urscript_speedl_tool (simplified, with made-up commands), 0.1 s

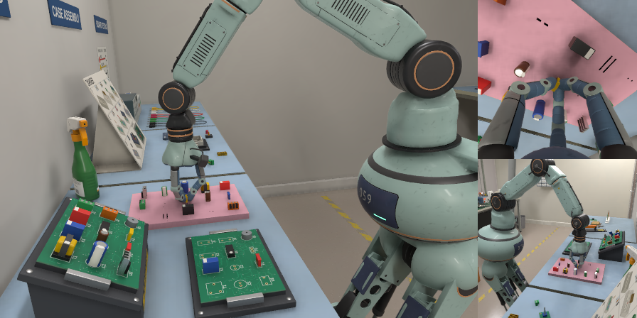R -144 368 850, 0 100 0, -98 0 -19, 1, tips 0 -9 145, 6 6 144, -5 6 144. Base. Camera 400, -1 31 95, 100 3 0

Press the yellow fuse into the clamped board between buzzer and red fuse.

speedl(in_tool([0.013, -0.009, -0.070, 0.00, 0.00, 0.00]), a=5)
rq_move(219)
set_thumb([0.000, 0.000, 0.000])
set_index([0.000, 0.000, 0.000])
set_middle([0.000, 0.000, 0.000])
set_base([0.000, 0.000, 0.00])
